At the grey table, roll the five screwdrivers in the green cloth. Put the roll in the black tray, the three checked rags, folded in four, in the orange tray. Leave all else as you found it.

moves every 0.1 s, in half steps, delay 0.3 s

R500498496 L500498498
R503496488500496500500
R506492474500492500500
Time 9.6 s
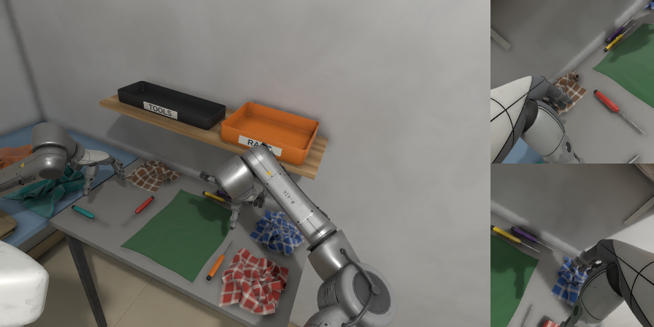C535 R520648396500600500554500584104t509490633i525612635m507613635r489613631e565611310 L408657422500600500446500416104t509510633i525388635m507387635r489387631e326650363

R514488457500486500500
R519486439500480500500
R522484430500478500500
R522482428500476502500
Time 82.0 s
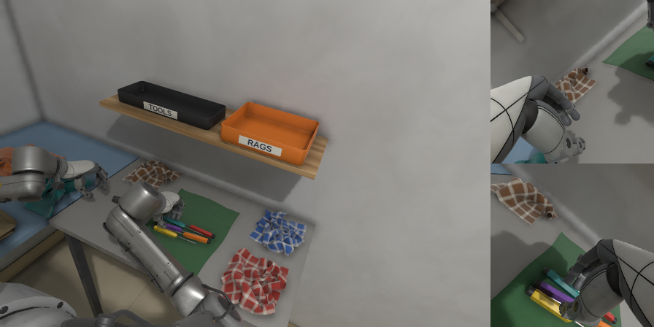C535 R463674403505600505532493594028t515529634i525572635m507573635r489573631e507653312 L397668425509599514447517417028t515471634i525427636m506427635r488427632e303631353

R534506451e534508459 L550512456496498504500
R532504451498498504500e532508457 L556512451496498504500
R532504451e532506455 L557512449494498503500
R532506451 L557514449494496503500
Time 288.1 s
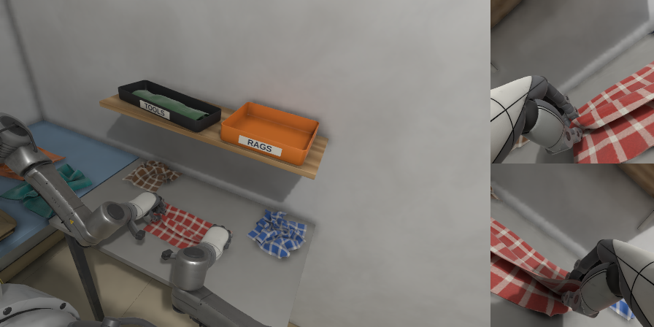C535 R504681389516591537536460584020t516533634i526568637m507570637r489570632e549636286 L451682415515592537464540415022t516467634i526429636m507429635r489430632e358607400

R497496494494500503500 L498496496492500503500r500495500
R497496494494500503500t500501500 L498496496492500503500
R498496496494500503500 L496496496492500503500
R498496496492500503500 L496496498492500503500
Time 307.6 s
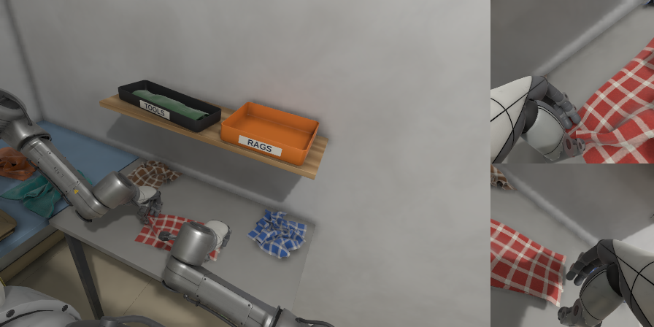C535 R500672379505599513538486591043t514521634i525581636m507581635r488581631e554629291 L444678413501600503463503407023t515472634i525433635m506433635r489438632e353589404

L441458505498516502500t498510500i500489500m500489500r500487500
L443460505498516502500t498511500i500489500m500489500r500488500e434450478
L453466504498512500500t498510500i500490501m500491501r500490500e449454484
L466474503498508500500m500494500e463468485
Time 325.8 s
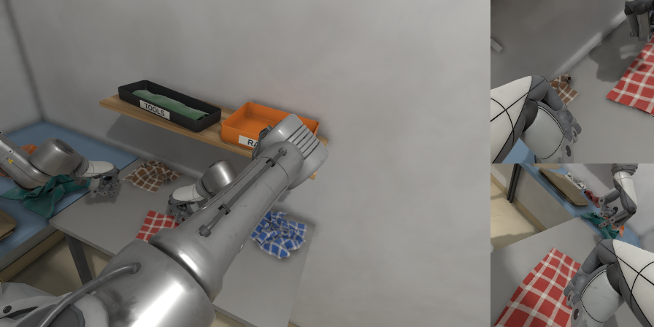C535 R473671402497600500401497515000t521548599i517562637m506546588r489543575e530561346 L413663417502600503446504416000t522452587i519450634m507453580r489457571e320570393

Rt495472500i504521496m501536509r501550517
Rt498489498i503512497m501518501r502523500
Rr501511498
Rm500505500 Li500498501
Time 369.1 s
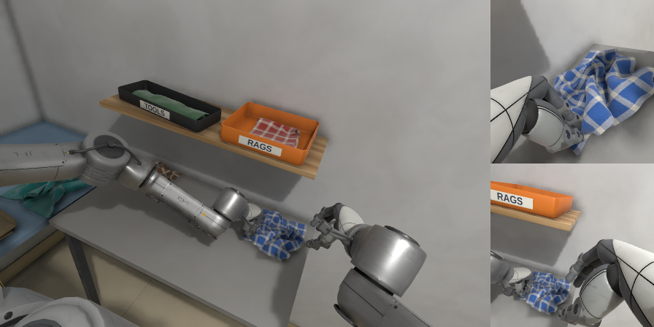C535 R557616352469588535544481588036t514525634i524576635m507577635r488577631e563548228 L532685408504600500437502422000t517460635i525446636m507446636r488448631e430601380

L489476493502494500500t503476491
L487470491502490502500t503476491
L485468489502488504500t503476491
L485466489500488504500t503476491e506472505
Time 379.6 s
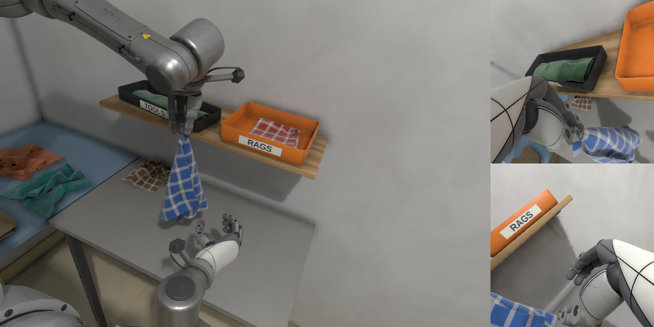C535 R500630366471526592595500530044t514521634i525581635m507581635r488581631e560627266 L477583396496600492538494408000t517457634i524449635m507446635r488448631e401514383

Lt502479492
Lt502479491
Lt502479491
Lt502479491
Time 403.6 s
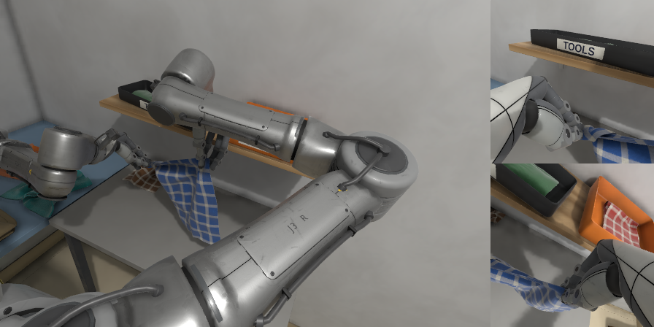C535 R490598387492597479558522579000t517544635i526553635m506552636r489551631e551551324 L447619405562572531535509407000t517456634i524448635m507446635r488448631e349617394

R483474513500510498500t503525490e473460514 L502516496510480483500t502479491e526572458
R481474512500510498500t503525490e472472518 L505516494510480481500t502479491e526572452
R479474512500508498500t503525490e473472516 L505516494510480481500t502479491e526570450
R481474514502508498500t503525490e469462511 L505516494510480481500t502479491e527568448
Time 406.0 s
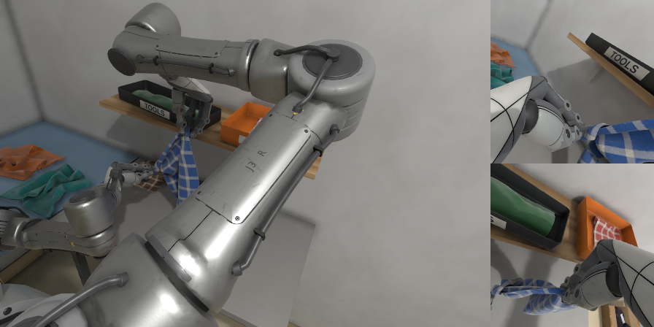C535 R477584396492598480573519566000t517544635i527554636m506552636r489551631e533529333 L449627405564534569573500432000t518455633i526446635m506443635r488443632e364655363

Rt503525490 L495502488504504496500m500497499e486514475
Rt503525490 L491500485502504496500e484514473
Rt503525490 L491500483502506496500e482514472
Rt503525490 L490500481504506496500e480514472
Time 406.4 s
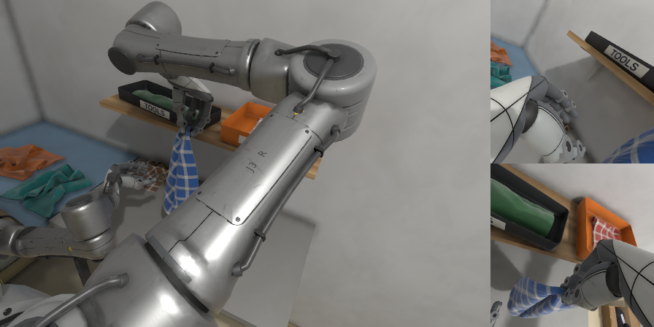C535 R477583396492598480573519566000t517544635i527554636m506552636r489551631e533529332 L449628403567531567571500429042t514478634i525421636m506420635r488421631e361658358

Rt503525490 L490502481504504496500e480514472
Rt503525490 L489500483504504496500e483512470
Rt503525490 L489500483504506496500e480510472
Rt503525490 L489500483504506496500e478506480
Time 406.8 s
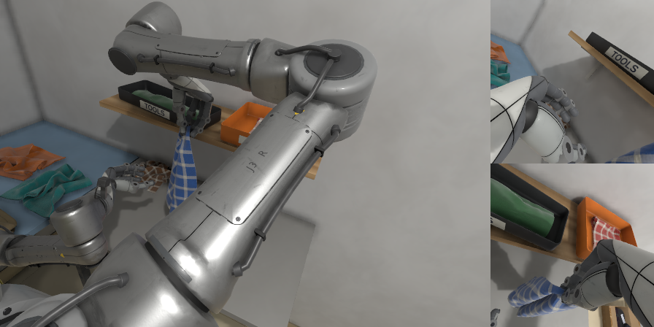C535 R477584396492598480573519566000t517544635i527554636m506552636r489551631e533529332 L447628400570528566568500427044t514479634i525419635m507419635r488419631e357661352

Rt503525490 L489500483502504496500e477502488
Rt503525490 L489500483503504494500e477498492
Rt503525490 L491500483504504496500
Rt503525490 L493500485504504496500
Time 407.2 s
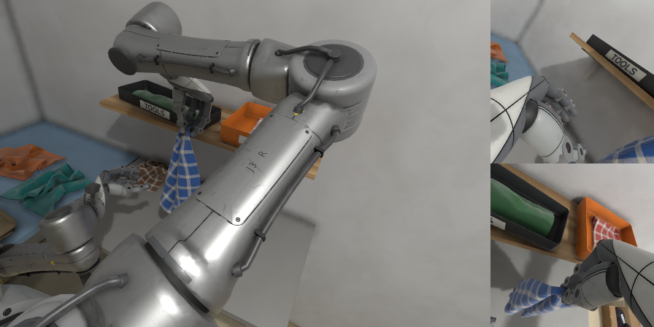C535 R477584396492598480573519566000t517544635i527554636m506552636r489551631e533529332 L445628397573525564566500425044t514479634i525419635m507419635r488419631e353663347

Rt503525490 L495498490
Rt503525490
Rt503525490
Rt503525490 L500500498
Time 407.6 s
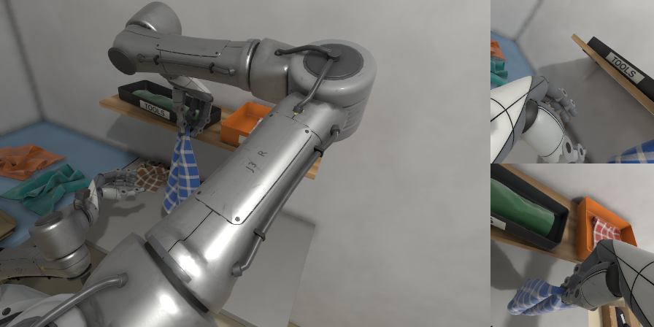C535 R477584396492598480573519566000t517544635i527554636m506552636r489551631e533529332 L443629394575521562564500423044t514479634i525419635m507419635r488419631e349663345

Rt503525490
Rt503525490
Rt503525490
Rt503525490 L502498498
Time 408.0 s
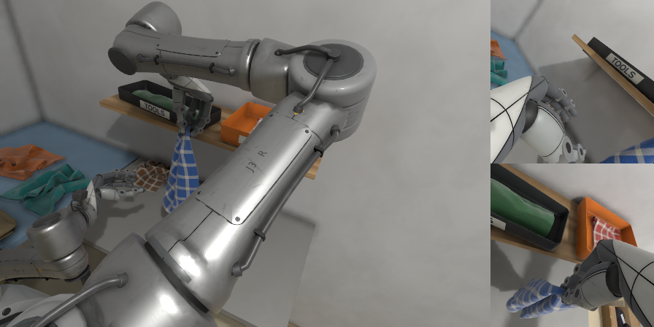C535 R477584396492598480573519566000t517544635i527554636m506552636r489551631e533529332 L443629394575521562564500423044t514479634i525419635m507419635r488419631e349663345

Rt503525490 L502498496
Rt503525490
Rt503525490
Rt503525490
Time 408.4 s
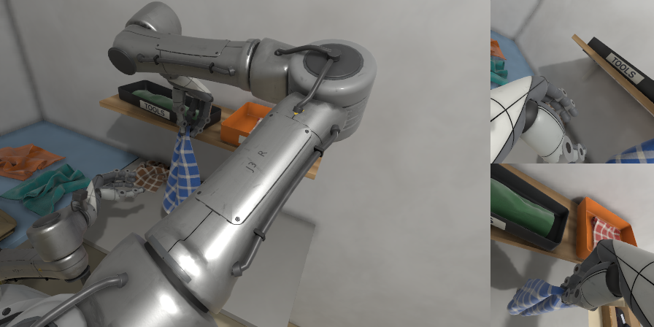C535 R477584396492598480573519566000t517544635i527554636m506552636r489551631e533529332 L443629394575521562564500423044t514479634i525419635m507419635r488419631e349663345

Rt503525490 L500500498
Rt503525490
Rt503525490
Rt503525490
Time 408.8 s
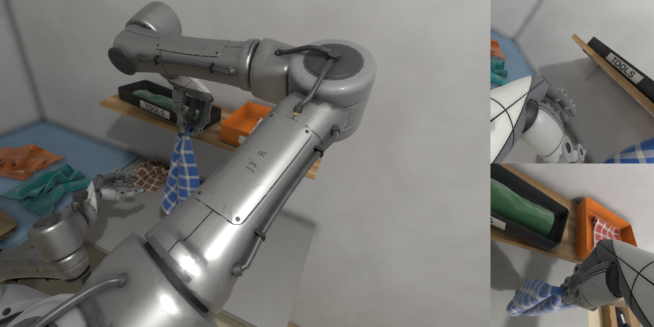C535 R477584396492598480573519566000t517544635i527554636m506552636r489551631e533529332 L444629394575521562564500423044t514479634i525419635m507419635r488419631e349663345

Rt503525490
Rt503525490
Rt503525490
Rt503525490
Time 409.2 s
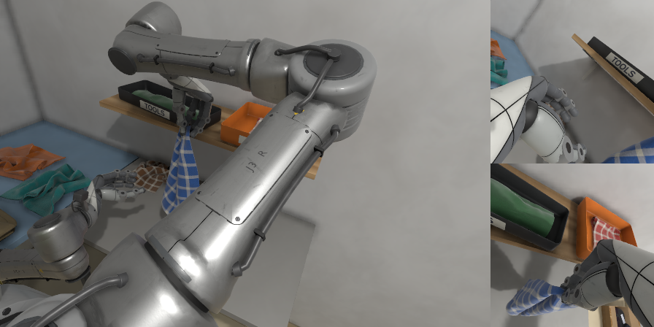C535 R477584396492598480573519566000t517544635i527554636m506552636r489551631e533529332 L444629394575521562564500423044t514479634i525419635m507419635r488419631e349663345

Rt503525490
Rt503525490
Rt503525490
Rt503525490
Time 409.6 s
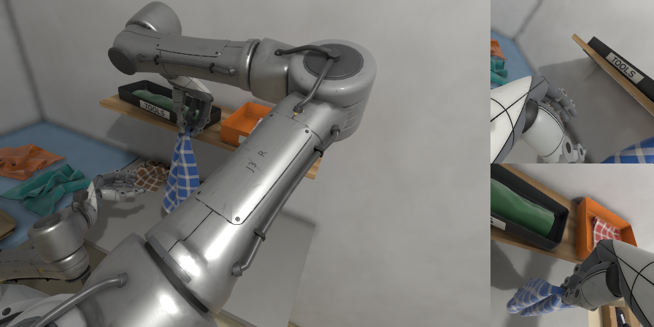C535 R477584396492598480573519566000t517544635i527554636m506552636r489551631e533529332 L444629394575521562564500423044t514479634i525419635m507419635r488419631e349663345

Rt503525490
Rt503525490
Rt503525490
Rt503525490
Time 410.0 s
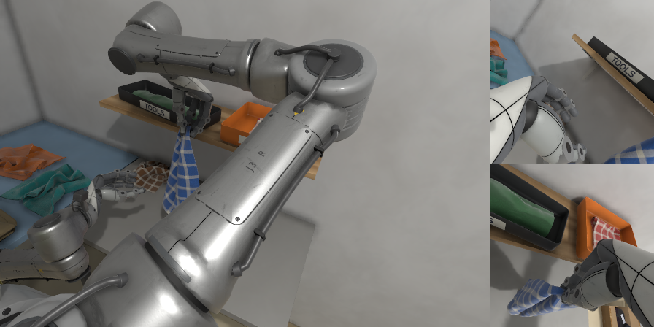C535 R477584396492598480573519566000t517544635i527554636m506552636r489551631e533529332 L444629394575521562564500423044t514479634i525419635m507419635r488419631e349663345

Rt503525490
Rt503525490
Rt503525490
Rt503525490
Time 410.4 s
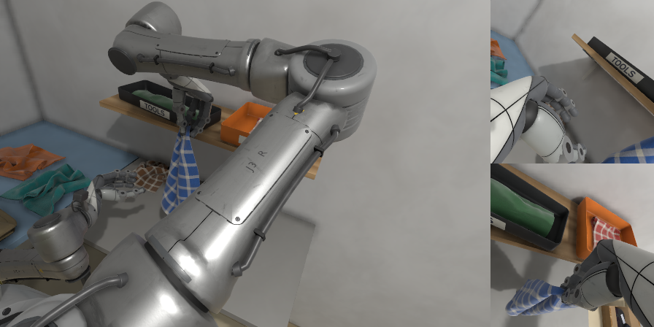C535 R477584396492598480573519566000t517544635i527554636m506552636r489551631e533529332 L444629394575521562564500423044t514479634i525419635m507419635r488419631e349663345

Rt503525490
Rt503525490
Rt503525490
Rt503525490
Rt503525490
Rt503525490
Rt503525490
Rt503525490
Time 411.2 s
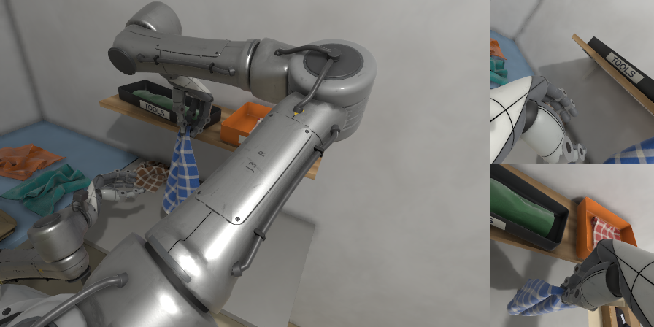C535 R477584396492598480573519566000t517544635i527554636m506552636r489551631e533529332 L444629394575521562564500423044t514479634i525419635m507419635r488419631e349663345

Rt503525490
Rt503525490
Rt503525490
Rt503525490
R500498498500498500500t503525490
R500498498502494500500t503525490
R502498498502488502500t503525490
R502498498502484502500t503525490
R502498500502480504500t503525490
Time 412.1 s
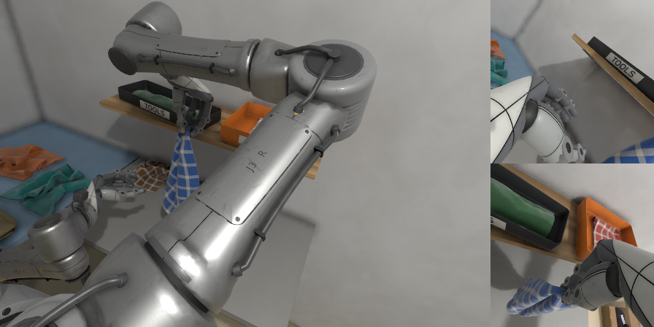C535 R477584397492598481571519567000t517544635i527554636m506552636r489551631e533529332 L444629394575521562564500423044t514479634i525419635m507419635r488419631e349663345

R500498500502478504500t503525490
R502498500502476504500t503525490
R502498500502474504500t503525490
R502498500502472504500t503525490 L500498498500502500500
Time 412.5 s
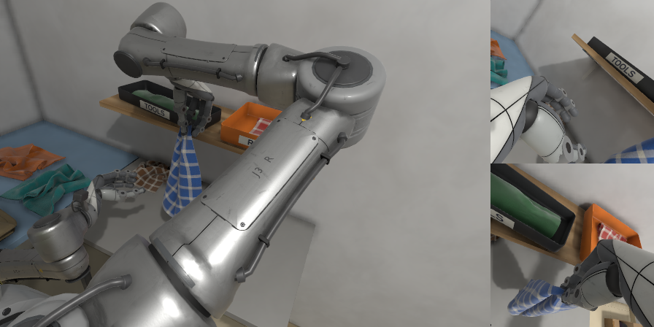C535 R478583397493598481561520577000t517544635i527554636m506552636r489551631e536531331 L444629394575521562564500423044t514479634i525419635m507419635r488419631e349663345

R500498500504472504500t503525490 L504498498500504500500
R502498500504470504500t503525490 L506496499500508500500
R502498500503468506500t503525490 L508496501502510498500
R502498500501468506500t503525490 L508496501502510498500
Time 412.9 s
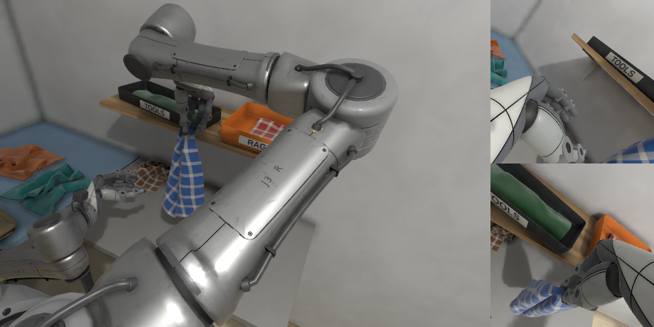C535 R478583398494598481545520587000t517544635i527554635m506553636r489551631e540534328 L444629394576521561563500422044t514479634i525419635m507419635r488419631e349663345

R502496500501468506500t503525490 L510496499500510498500
R500498502501466506500t503525490 L508496499500510498500
R500498502503464506500t503525490 L508496499500510500500
R502498500503464506500t503525490 L508496499500510500500e486488519
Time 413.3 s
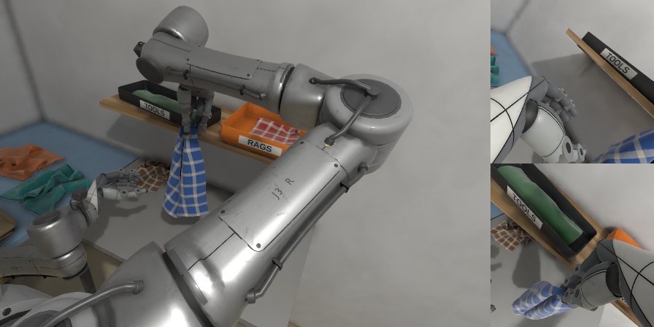C535 R479583398495598481523520595000t517544635i527554635m506553636r489551631e545537326 L446628394581520556557500418044t514479634i525419635m507419635r488419631e347662347

R502498500503464506500t503525490 L508496497500510498500
R502498500503464506500t503525490 L508496497502510498500
R502498500503464506500t503525490 L508496497502512498500
R500496500503462506500t503525490e511514493 L508496497500512498500
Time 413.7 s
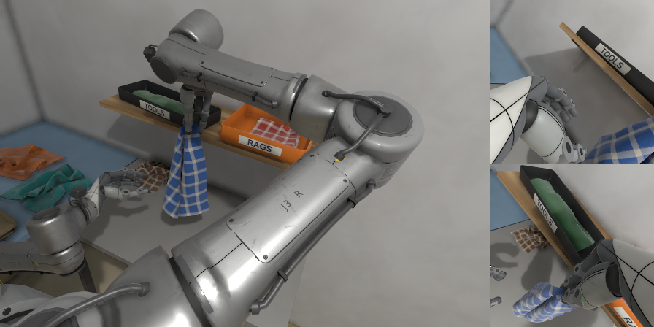C535 R479583399496598481497518598000t517544635i527553635m506553636r489551631e548541324 L448628394584520550551499414044t514479634i525419635m507419635r488419631e344660350

R500498500502462504500t503525490 L506496497500510500500
R500496500502462500500t503525490 L506496497500510500500
R500498500502464500500t503525490 L506496497500510498500e490498497
R498498500502464500500t503525490 L508496497500510498500e493504489
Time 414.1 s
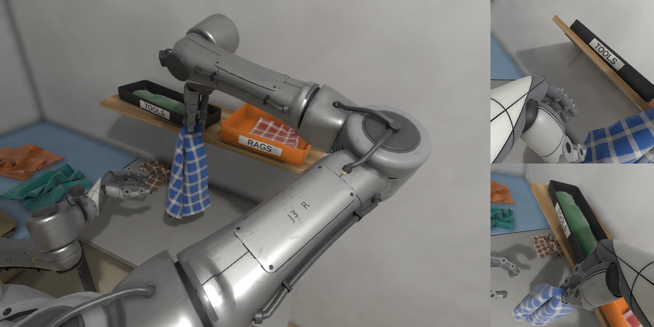C535 R480583400497598482470516594000t517544635i527553635m506553636r489551631e551544322 L450627393588519543544499410044t514479634i525419635m507419635r488419631e342658351

R500498500504464498500t503525490 L506496495502510498500e493504487
R500498500504464498500t503525490 L506496495502510498500
R500498500502464498500t503525490 L506498495500510500500
R500498500502464498500t503525490 L506496497500510500500
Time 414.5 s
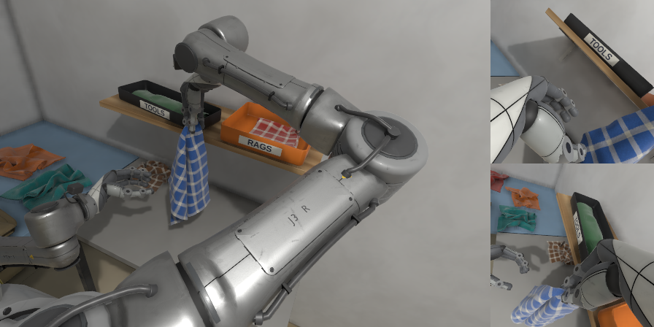C535 R480583400502599484447515583000t517544635i527553635m506553636r489551631e551547323 L452627393591518537537499407044t514479634i525419635m507419635r488419631e340658350

R500498500502466498500t503525490 L505496494500510498500
R500498500502466500500t503525490 L505496494502510498500
R500498500502468500500t503525490 L505496492500512498500
R500498500502468498500t503525490 L506496495500512500500
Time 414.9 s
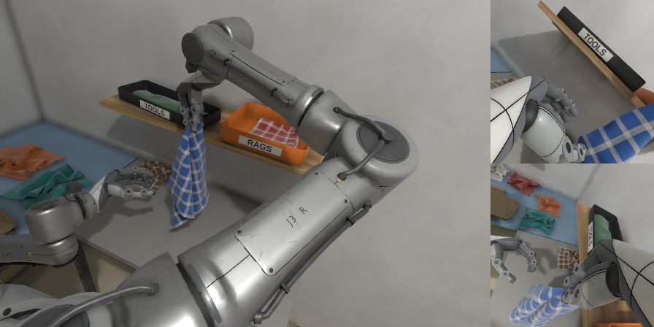C535 R480583401507599487428514568000t517544635i527553635m506553636r489551631e550550325 L454626392594517530531499405044t514479634i525419635m507419635r488419631e338657351

R500498500502470498500t503525490 L505496494500510500500e492498497
R500498500502472498500t503525490 L505496492502510498500e495504488
R502496498502474498500t503525490 L505496490500510498500e495506488
R500496498502474498500t503525490 L505496492500510498500e492498497
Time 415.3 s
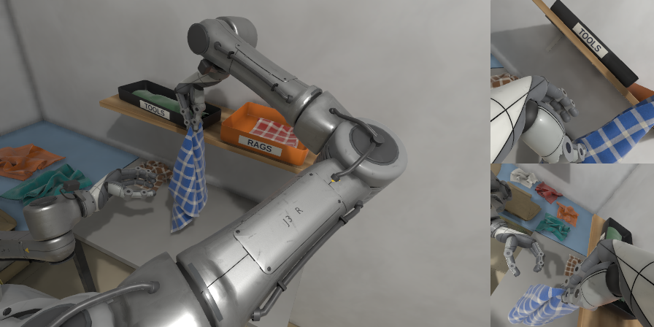C535 R481583401510599491414514550000t517544635i527553635m506553636r489551631e548552328 L455626391596516523523499403044t514479634i525419635m507419635r488419631e335655352

R500498500502476498500t503525490 L505496492500510498500e490494505
R500498500500478500500t503525490 L505496492502510498500
R502498500500480500500t503525490 L503496492502510498500
R500498498502484500500t503525490 L503496494500510500500
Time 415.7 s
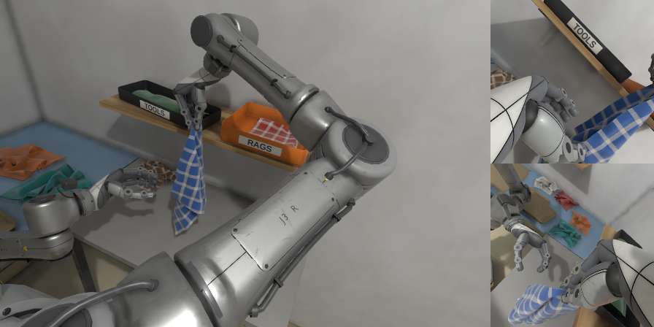C535 R481583402513599494407514533000t517544635i527553635m506553636r489551631e546553330 L456625389598515516516499401044t514479634i525419635m507419635r488419631e334655351

R500498498502488498500t503525490 L503496494500508500500
Rt503525490
Rt503525490
R500498498t503525490
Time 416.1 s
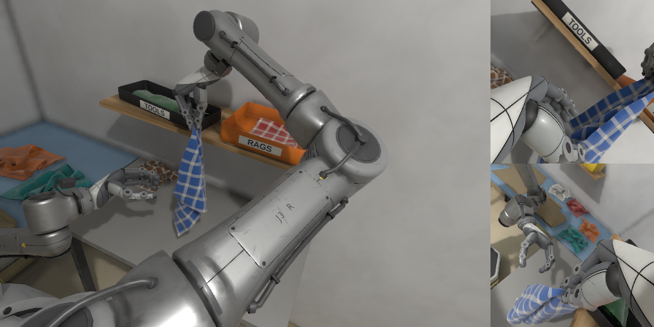C535 R481583402513599497403514522000t517544635i527553635m506553636r489551631e545554332 L457625388599514509510500400044t514479634i525419635m507419635r488419631e331653352

Rt503525490
Rt503525490
Rt503525490
R500498496t503525490
